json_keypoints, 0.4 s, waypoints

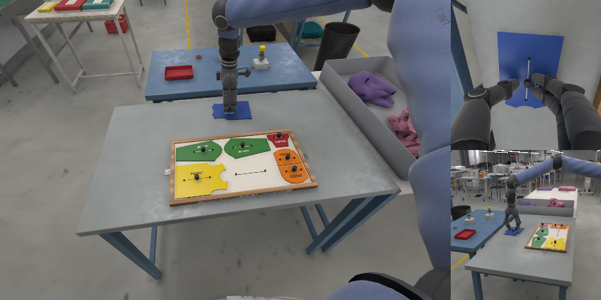R 885 -142 33, 0 0 -100, -100 8 0, 23, tips 0 -24 176, 15 21 178, -15 23 178. Base. Camera 135 -16 606, 65 -9 -76, -15 -99 0
{"arm": {"points": [885.6, -141.5, 153.2, 906.8, -143.5, 33.1, 863.5, -139.9, 33.3], "thumb": [0.0, -24.1, 176.4], "index": [15.2, 21.1, 178.0], "middle": [-15.2, 22.6, 177.9]}, "base": [0.0, 0.0, 0.000]}

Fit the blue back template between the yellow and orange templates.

{"arm": {"points": [884.2, -141.6, 149.3, 904.4, -142.6, 29.4, 865.5, -139.2, 29.2], "thumb": [0.0, -22.4, 176.2], "index": [15.2, 18.5, 177.9], "middle": [-15.2, 20.9, 177.8]}, "base": [0.0, 0.1, 0.000]}
